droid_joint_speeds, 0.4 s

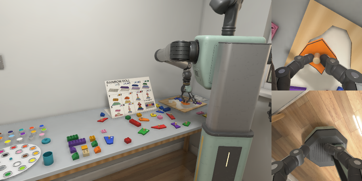R joints 82 116 -119 135 -65 -21 -79, 150 -458 94, -7 0 -100, -100 -4 7, 24, tips 0 -22 145, 23 102 129, 0 20 146, -23 102 129. L joints 81 15 -104 82 -69 -3 38, 523 35 79, -3 -7 -100, 49 87 -7, 7, tips 0 14 145, 23 -88 141, 0 -12 146, -23 -88 141. Torso joints 781. Base. Camera -906 460 608, 95 1 -30, 2 -100 3

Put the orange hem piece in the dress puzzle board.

[0.00, 0.00, 0.00, 0.00, 0.00, 0.00, 0.00, 0.81, 0.000, 0.000, 0.000, 0.000, 0.000, 0.000, 0.000, 0.000, 0.000, 0.000, 0.000, 0.000, -0.02, -0.04, -0.03, -0.11, 0.04, 0.02, 0.05, 1.00, 0.000, 0.000, 0.000, 0.000, 0.000, 0.000, 0.000, 0.000, 0.000, 0.000, 0.000, 0.000, 0.000, 0.000, 0.000, 0.000]
